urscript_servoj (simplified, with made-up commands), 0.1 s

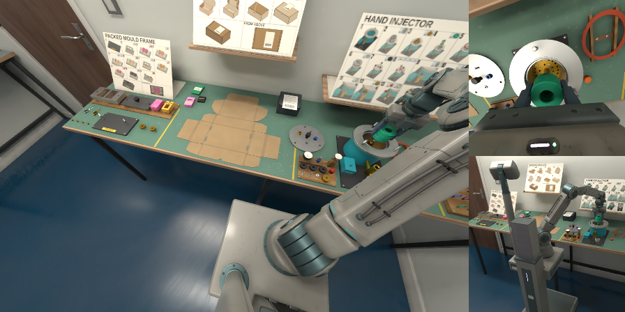R joints 43 35 16 81 -10 65 -15, 548 -312 141, 1 0 -100, -18 -98 0, 54. Torso joints 464. Base. Camera -10 168 635, 51 14 -85, 26 -97 0
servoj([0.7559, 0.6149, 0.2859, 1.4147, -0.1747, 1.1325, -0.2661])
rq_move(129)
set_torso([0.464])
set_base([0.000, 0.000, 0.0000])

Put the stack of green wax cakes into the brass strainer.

servoj([0.7510, 0.6224, 0.2841, 1.4173, -0.1762, 1.1231, -0.2607])
rq_move(148)
